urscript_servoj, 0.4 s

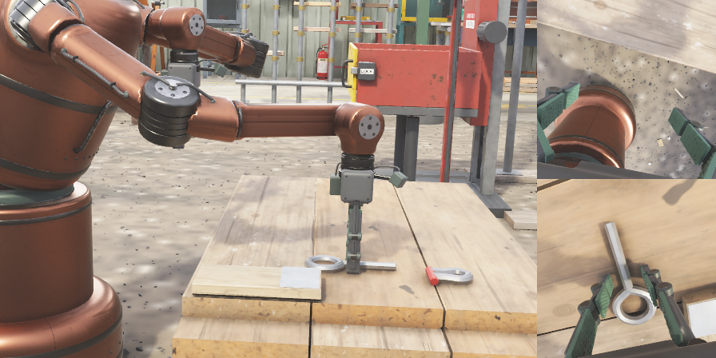R joints 72 47 -43 67 63 -89 28, 824 -351 447, 0 0 -100, -2 -100 0, 50. L joints 95 25 -65 132 83 -105 124, 443 -85 618, 0 0 -100, 0 -100 0, 138. Torso joints 66. Camera 746 -1804 915, -6 98 -21, 100 7 2
servoj([1.2616, 0.8154, -0.7435, 1.1616, 1.1067, -1.5455, 0.4945]) # right
rq_move(164) # right
servoj([1.6652, 0.4305, -1.1320, 2.2989, 1.4399, -1.8315, 2.1655]) # left
rq_move(0) # left
set_torso([0.066])

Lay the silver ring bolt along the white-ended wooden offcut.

servoj([1.2621, 0.8159, -0.7430, 1.1607, 1.1073, -1.5464, 0.4935]) # right
rq_move(237) # right
